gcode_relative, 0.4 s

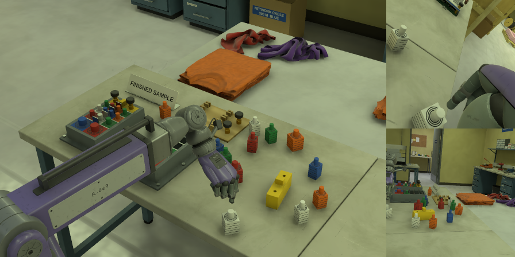R 599 15 113, 0 0 -100, 24 -97 0, 14, tips 15 24 122, 15 71 123, 6 37 87, -8 31 78, -18 32 70. Base. Camera -2 -914 1115, 39 72 -58, 87 -50 -3

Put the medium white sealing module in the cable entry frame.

G91 G1 X0.0 Y-16.0 Z-16.4 A0.4 B0.1 C-1.1 S14.4
